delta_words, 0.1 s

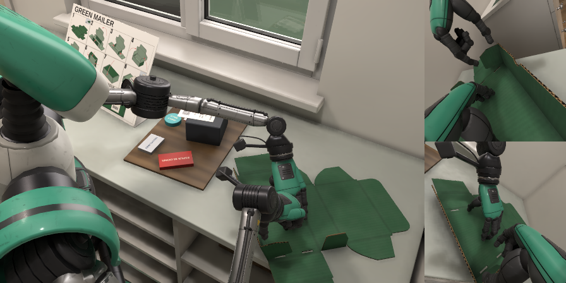R 151 744 553, 1 100 1, 74 -1 67, 33, tips 15 14 124, 15 80 126, 6 44 74, -10 40 66, -22 39 60. L 190 823 671, 8 100 -1, -19 3 98, 96, tips 15 13 122, 21 -106 124, 4 -106 125, -13 -107 122, -28 -104 102. Base. Camera 1618, 1 66 75, 100 -1 0

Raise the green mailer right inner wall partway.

R right 9 down 2 near 35 tipaway 4 ccw 8 tipright 2 open 1t500500500i500500500m500500500r500500499l500500500 L left 2 down 14 away 3 tipaway 1 tipleft 1 close 8t503496501m501508502 B500500500
